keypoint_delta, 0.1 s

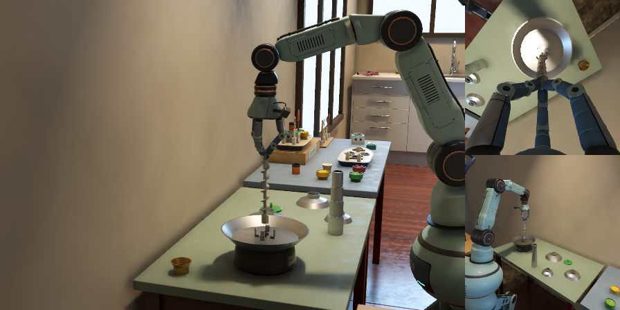R 88 321 1542, 0 100 0, -100 0 -6, 4, tips 0 -11 145, 8 5 145, -8 5 145. Base. Camera 650, 0 21 98, 100 0 0

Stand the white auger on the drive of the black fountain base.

R500501500496499500505499500t500506497i494495496m506496496 B500500500
